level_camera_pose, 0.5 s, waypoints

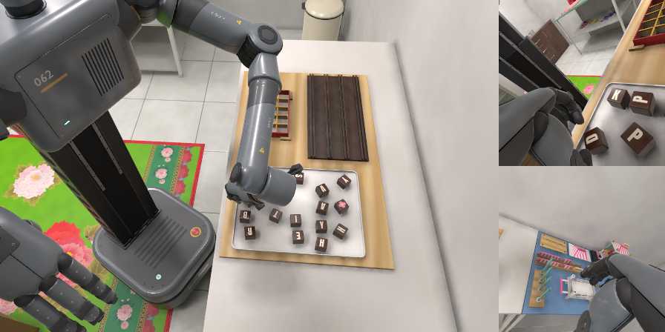R -239 435 129, 0 100 -1, 82 -1 -57, 96, tips 17 -13 122, 29 106 123, 6 107 125, -18 107 121. L -34 840 458, 1 100 0, 77 0 -63, 21, tips 17 -20 108, 26 -72 109, 6 -44 75, -13 -40 66. Camera 890, -3 83 56, 100 3 0
R440609282500600499582499443096t500500500i500500500m500500500r500500500 L492710365501600500577500437021t500500500i500500500m500500500r500500500

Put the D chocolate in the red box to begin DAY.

L492711366501600500577500437021
